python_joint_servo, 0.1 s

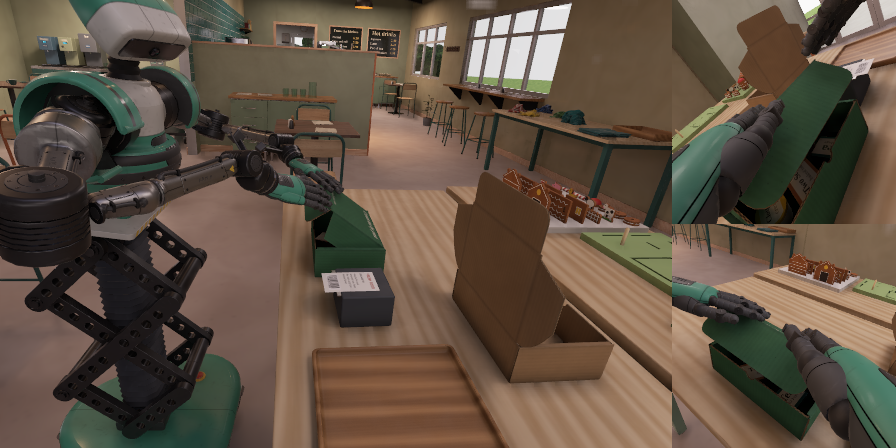R joints 65 73 -68 136 69 -39 52, 395 -67 980, -10 51 -85, 91 39 13, 29, tips 55 104 75, 27 144 97, 4 153 102, -18 145 98, -40 123 85. L joints 26 70 -33 125 76 -34 0, 451 138 925, 15 -35 -93, -71 61 -34, 30, tips 55 -104 74, 26 -145 96, 4 -153 102, -18 -145 97, -40 -123 85. Torso joints 255. Base. Camera 457 -936 1315, 6 92 -39, 100 -5 5
right.servo_j([1.140, 1.279, -1.182, 2.382, 1.205, -0.675, 0.899])
right.gripper.move(0.029)
right.move_thumb(0.055, 0.104, 0.075)
right.move_index(0.027, 0.144, 0.097)
right.move_middle(0.004, 0.153, 0.102)
right.move_ring(-0.018, 0.145, 0.098)
right.move_little(-0.040, 0.123, 0.085)
left.servo_j([0.451, 1.217, -0.579, 2.186, 1.329, -0.589, 0.006])
left.gripper.move(0.030)
left.move_thumb(0.055, -0.104, 0.074)
left.move_index(0.026, -0.145, 0.096)
left.move_middle(0.004, -0.153, 0.102)
left.move_ring(-0.018, -0.145, 0.097)
left.move_little(-0.040, -0.123, 0.085)
torso.move(0.255)
base.move(0.000, 0.000, 0.000)

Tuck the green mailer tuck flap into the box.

right.servo_j([1.217, 1.207, -1.158, 2.342, 1.513, -0.871, 0.818])
right.move_thumb(0.055, 0.104, 0.074)
right.move_index(0.027, 0.143, 0.097)
right.move_middle(0.004, 0.154, 0.102)
right.move_ring(-0.018, 0.144, 0.098)
left.servo_j([0.453, 1.214, -0.581, 2.185, 1.328, -0.594, 0.003])
left.gripper.move(0.029)
left.move_index(0.028, -0.142, 0.098)
